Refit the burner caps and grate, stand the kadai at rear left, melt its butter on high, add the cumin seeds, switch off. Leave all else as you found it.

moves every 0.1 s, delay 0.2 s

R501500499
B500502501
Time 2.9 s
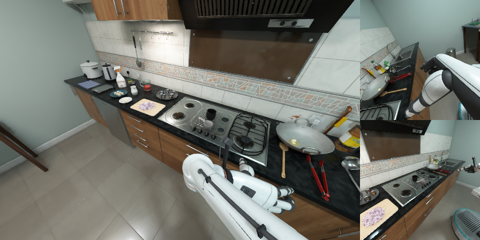C539 R578612306566552554564498424136t521485675i530648677m506649678r482650673l460647646e545533211 E558539

B501507503
B502514505
B503521508
B504528511
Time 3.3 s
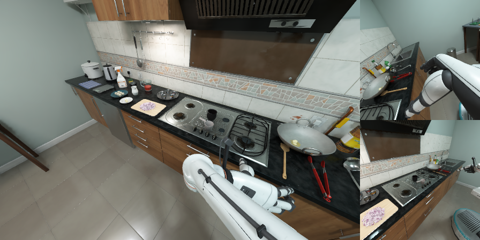C539 R578612306566552554565498424136t521485675i530648677m506649678r482650673l460647646e545534211 E558539

B504535513
B505541515
B506547518
B506552520
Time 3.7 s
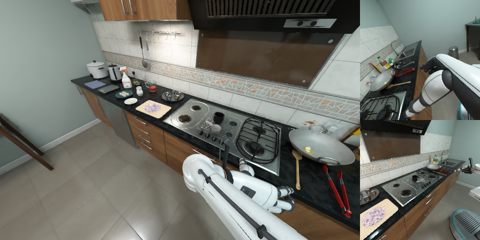C539 R578612306566552554565498424136t521485675i530648677m506649678r482650673l460647646e546534209 E558539

B506557522
B507560523
B508563525
R501499499 B508567526
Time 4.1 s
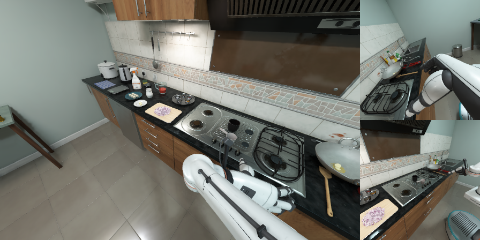C539 R578612306566552554564498424136t521485675i530648677m506649678r482650673l460647646e546534208 E558539

B508570527
B508571527
B508571527
B508572528
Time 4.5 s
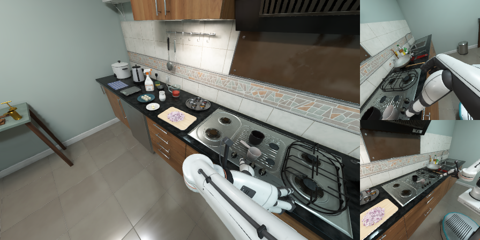C539 R579612306566552554564498424136t521484675i530648677m506649678r482650673l460647646e545533211 E558539

B508572528
B508571527
B508569527
B507565525
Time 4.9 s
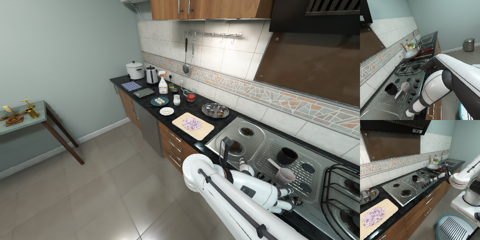C539 R578612306566552554564498423136t521484675i530648677m506649678r482650673l460647646e545533211 E558539

B507562524
B507559522
B507555521
B506549519
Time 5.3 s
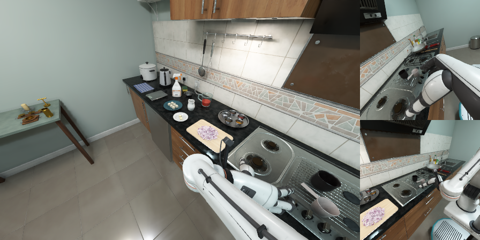C539 R579612306566552554564498423136t521484675i530648677m506649678r482650673l460647646e545533211 E558539

B505544517
B504538515
B504532513
B504525510
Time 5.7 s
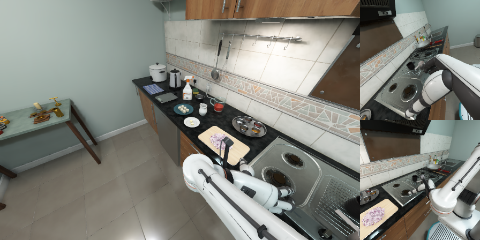C539 R579612306566552554564498423136t521484675i530648677m506649678r482650673l460647646e546533209 E558539

B503518507
B501512504
hold
hold
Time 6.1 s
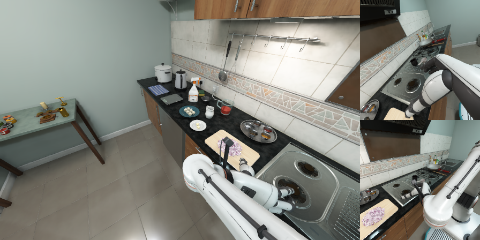C539 R579612306566552554564498423136t521484675i530648677m506649678r482650673l460647646e545533210 E558539

hold
hold
hold
hold
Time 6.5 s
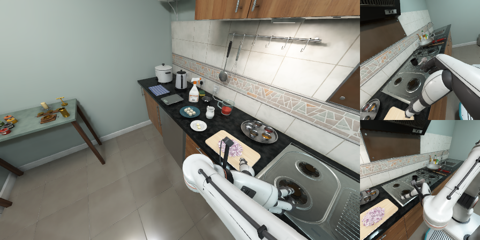C539 R579612306566552554564498423136t521484675i530648677m506649678r482650673l460647646e545533211 E558539

hold
E498500
E485501
E460502
E427503
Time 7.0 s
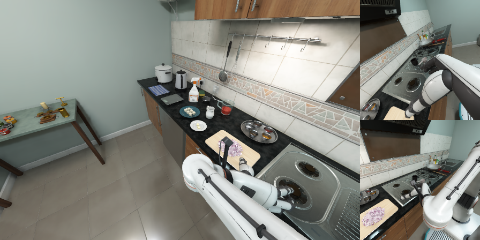C539 R576612309564552556567498426136t521484675i530648677m506649678r482650673l460647646e545533212 E556539

E396504
E371505
E354506
E348506
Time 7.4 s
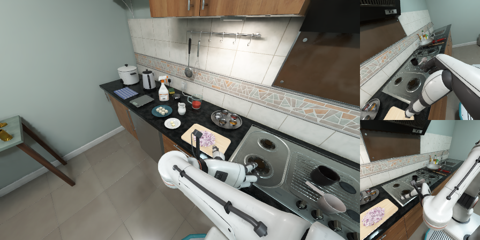C540 R534611335533552578592498462136t521484675i530648677m506649678r482650673l460647646e548533235 E530540

E353506
E368505
E394504
E427503
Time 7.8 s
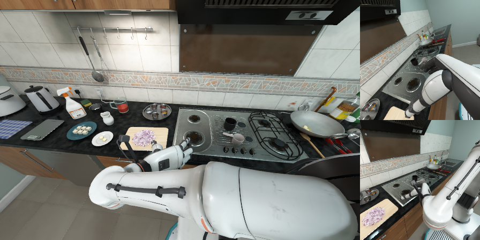C541 R473611338487552584599498516136t521484675i530648677m506649678r482650673l460647646e538533261 E498541

hold
hold
hold
hold
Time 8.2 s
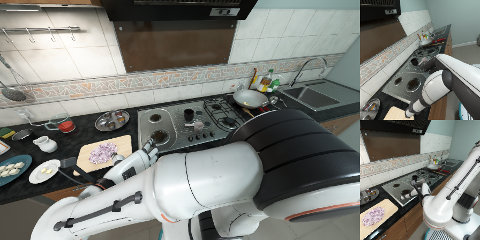C542 R447611329467552579592498540136t521484675i530648677m506649678r482650673l460647646e529532270 E484542

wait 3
Rm500499500
Ri498500500m500483501r500491501l500499501
Ri495500500m501439481r500454496l502475509
Ri493500499m502420447r502415462l507432500
Ri494500499m503442438r503427433l510414462
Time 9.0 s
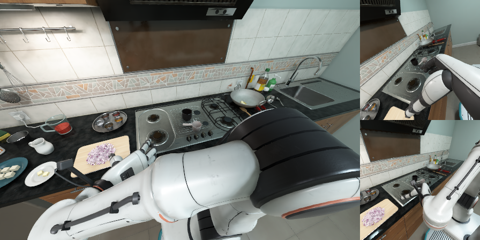C542 R447611329466552578591498541136t521485675i529648677m506635678r482642674l460645647e529532270 E484542

Rm502479457r502465433l506444435
Rm501496483r501494464l502483446
Rm500499492r501499489l500501476
Rm500500494r501500497
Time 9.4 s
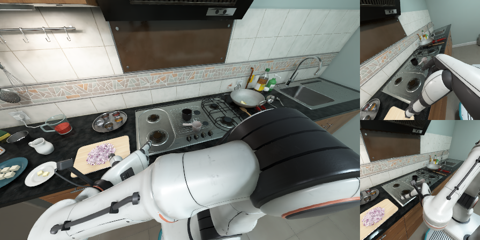C542 R447611329466552578591498541099t521484675i522648676m509562611r485557598l469554593e529532270 E484542

Rr500500497l501500497
Rr500500498
hold
hold
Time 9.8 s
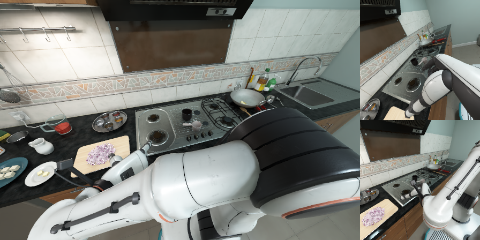C542 R447611329466552578591498541100t521484675i521648676m509562606r486557594l470555585e529532270 E484542

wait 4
R502501508500499498500t500504501i500488502
R503502519500497496500t500510501i500483502
R504504533499495494500t500512501i500483501
R506505545498493491500t500513500i500487500
R507506552498493489500t500512500i500487500
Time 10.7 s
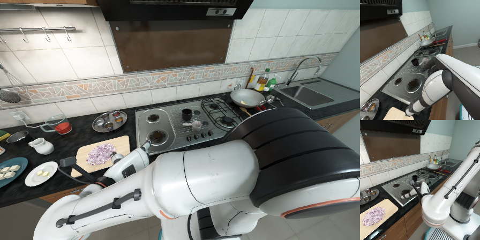C542 R447612336466555577589493545081t522494677i522631678m509562606r486557594l470555585e530532270 E484542

R507507555498493489500t500512500i500487500
R506507555498493489500t500513500i500487494
R507507554498494489500t500512500i500488488
R508507555497494488500t500510499i500495492
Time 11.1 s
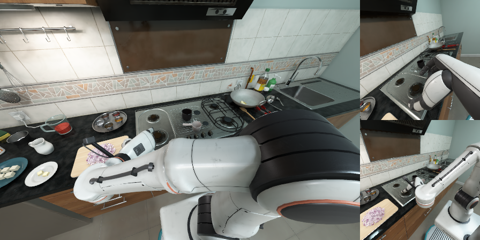C542 R450616359467563570582481555056t522510677i522613676m509562606r486557594l470555585e531532269 E484542

R508507555496494488500t500509494i500498495
R510506555494494487500t500509489i500501500
R512507554493495486500t500507500i501492497m500500498r500501498l500501498
R515507553492496486500t500495504i500500499m500499500r500501500l500501500
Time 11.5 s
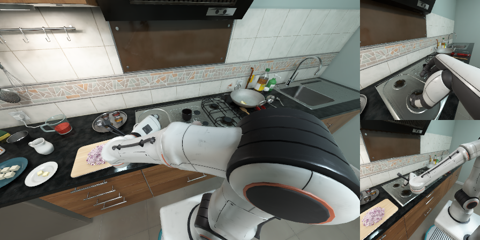C542 R454620382473574562571472564039t522524670i522606667m509562606r486557594l470555585e525532271 E484542

R517508551492496485500t500501495m500500501
R518507547491495485500t500510493i500496500m500500499r500500499l501500499
R519507544490495485500t500519492i502486497m500499495r500500496l501500496
R521507541489496486500t499498497i499502500m500500501r500499500l500499500
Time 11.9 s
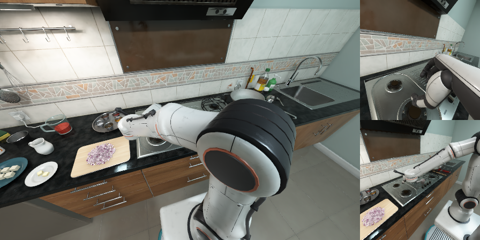C542 R460624401485585551561467572036t523526669i522605666m509562605r486558594l470556585e517534280 E484542

R522508538489496487500i499508501
R522508536488495488500m500501503
R524507534488495488500i500503500
R525507531487494489500
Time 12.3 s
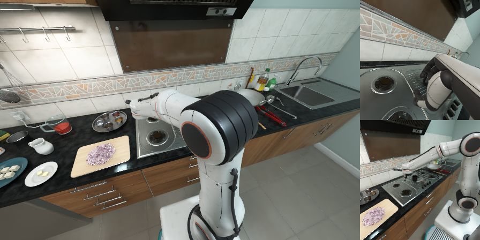C542 R472629419502595531548472583035t521527664i522605666m509562606r486557593l469555584e512537291 E484542

R526507529486494490500
R527507528486493492500
R527508527485492494500
R529508525485491496500
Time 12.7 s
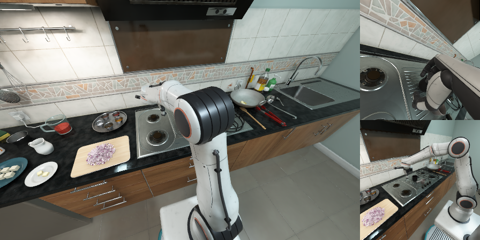C542 R482632430514598513538483591036t521527664i522606665m509562606r486557593l469555584e510541304 E484542

R530508523485491498500
R530507520486489499500
R529507519487488501500
R528507518488487503500
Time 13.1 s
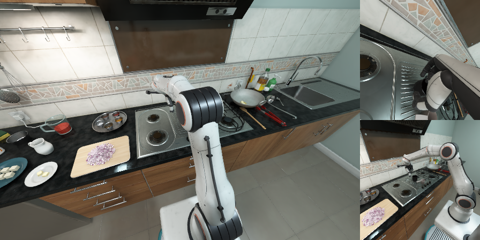C542 R494636439519598492524504597036t521527664i522606665m509562606r486557593l469555584e512548317 E484542

R529506518489486504500
R528506516491485505500
R527506515494484506500
R526506514496483507500
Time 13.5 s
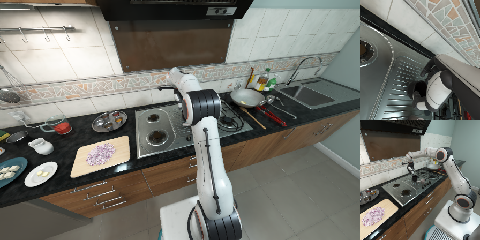C542 R508640447518595476501524597036t521527664i522606665m509562606r486557593l469555584e517557329 E484542

R526506513497483508500
R526506512498483508500
R524505512500483508500
R523505511502483508500
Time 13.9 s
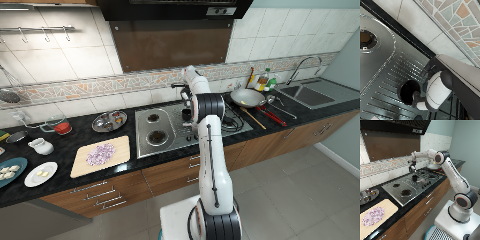C542 R519643453515596475473528592036t521527664i522606665m509562606r486557593l469555584e525564337 E484542

R523505510504483508500
R523505509505484507500
R523505509506484507500
R522508509508484508500
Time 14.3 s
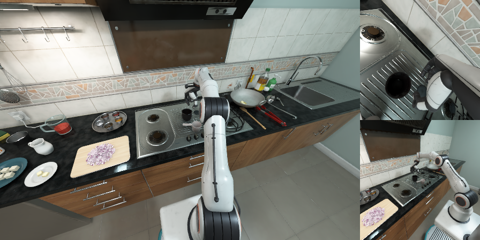C542 R529645458510598483448520583036t521527664i522606665m509562606r486557593l469555584e534571342 E484542

R521513508508485507500
R516523506507489505500
R510530503505494504500
R505526500502497502500
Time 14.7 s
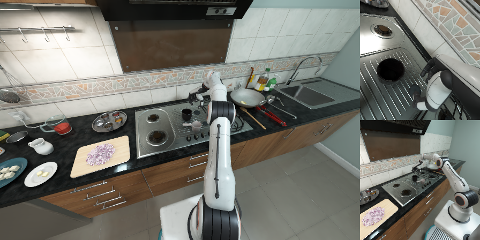C542 R536650463505600494431508572036t521527664i522606665m509562606r486557593l469555584e541578345 E484542

R502514499
R499504499501500500500
hold
hold
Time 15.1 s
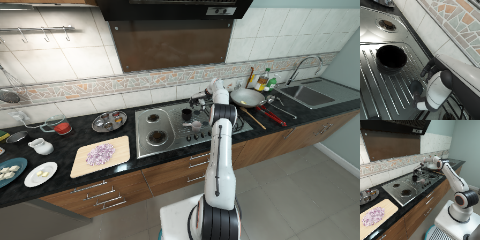C542 R538659463502600497427503569036t521527664i522606665m509562606r486557593l469555584e543580346 E484542

hold
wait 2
R499497498
hold
hold
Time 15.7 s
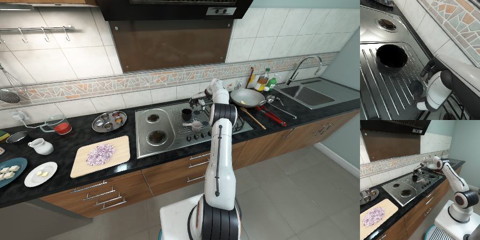C542 R538659463502600497428503569036t521527664i522606665m509562606r486557593l469555584e543580346 E484542

hold
hold
R501501499
R501503499500501500500
R502504500
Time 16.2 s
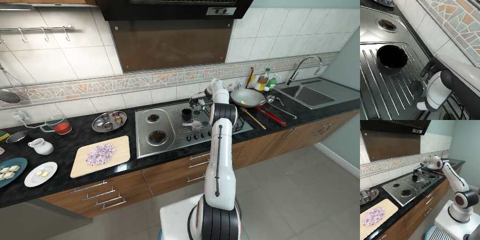C542 R538659463502600498428503569036t521527664i522606665m509562606r486557593l469555584e543580346 E484542

R502504500
R502504500
R501504499
R501504499
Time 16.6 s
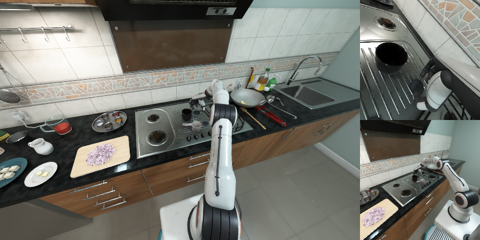C542 R539662464502600497428503569036t521527664i522606665m509562606r486557593l469555584e543581346 E484542

R501505499
R501504499
R500504499
R500504499
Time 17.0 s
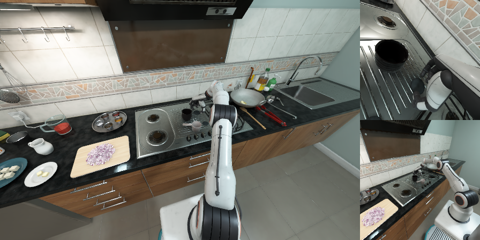C542 R540664464502600497428503569036t521527664i522606665m509562606r486557593l469555584e543582347 E484542

R500504499
R500503499
R500503499
R499504499
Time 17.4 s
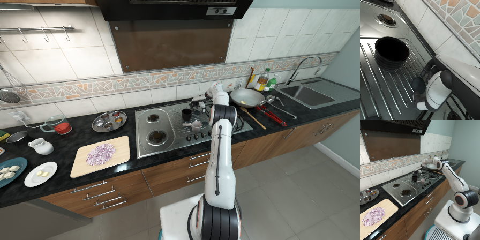C542 R540666464502600497428503569036t521527664i522606665m509562606r486557593l469555584e544582347 E484542

R500499499
hold
hold
hold
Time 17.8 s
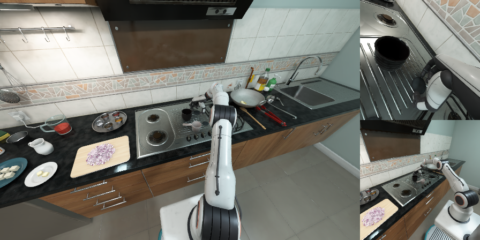C542 R540666464502600497428503569036t521527664i522606665m509562606r486557593l469555584e544583347 E484542

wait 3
R499501498i499500501
R499503498500499499500t501503495i501497495
R500505498t502505490i502495491
R500505498t502505492
R500501499t501504496i500501501
Rt499501503i500497501m500500499
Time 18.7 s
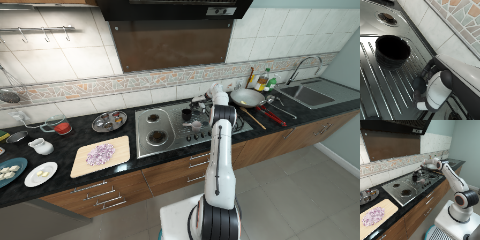C542 R540668464503600497428504569031t523530657i523603658m509562606r486557593l469555584e544583347 E484542

Rt498502504i500494500m500500496r500501497l501501497
Rt499503502i501494498m500499495r500500496l501501496
Rt500505498i501495497m500500495r500500496
Rm500500495r500500496l501501496
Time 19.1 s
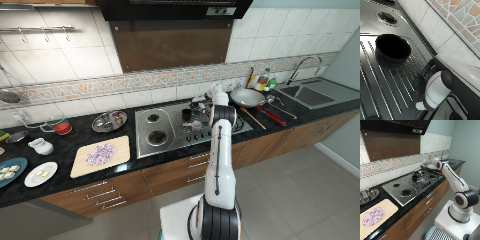C542 R540668464503600497428504569031t522530660i523602659m509562602r486557591l470556582e543583347 E484542

Ri501495498m500500496r500500496
Rm500500496r500501496l501501497
Rt501507499i501494499m500500496r500501496l500501497
Rt501511497i501490497m500500496l500501497
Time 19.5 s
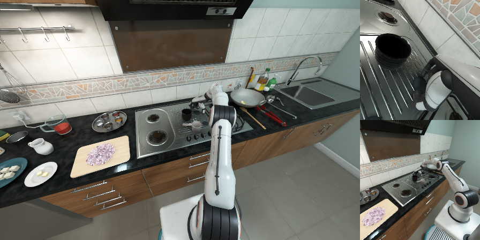C542 R540668464503600497428504569031t522530658i523602658m509562596r486557586l470557577e543583348 E484542

R499498498t501513497i501488497m500501496r499501497l500501497
R499497498t501513496i502488496r499501497
R500496498m500502498r499502498l500501498
R500494499m500501498r500502498
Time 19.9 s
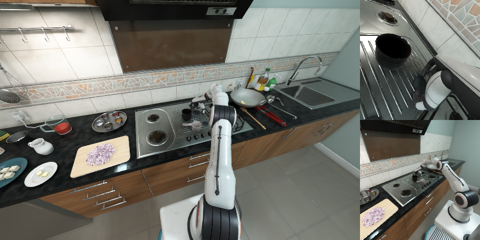C542 R540668464503600497428504569031t523530659i523602658m509563591r486558581l469559574e543583347 E484542

R500492499
R499484499r500502499
R499475498
R497461496
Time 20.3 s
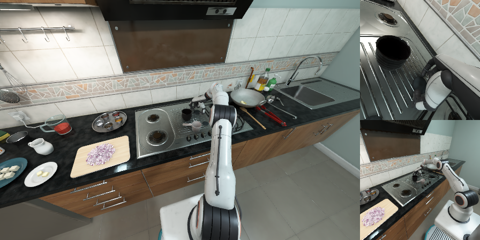C542 R540665463503600497428504569032t523530659i523602658m509564589r486560580l469559573e543582347 E484542

R493451493500498500500
R485448487500495500500
R477453479500493500500
R470463471499492500500
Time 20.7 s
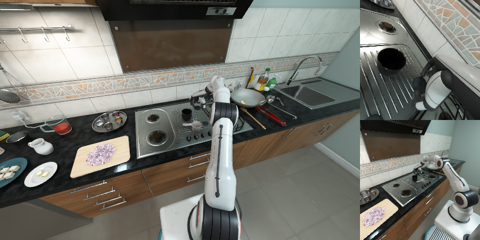C542 R538648462503600498426503567032t523530659i523602658m509564589r486561580l469559572e542574343 E484542

R464472466499490500500
R460484462499488500500
R459492461499488500500
R458497460499488501500
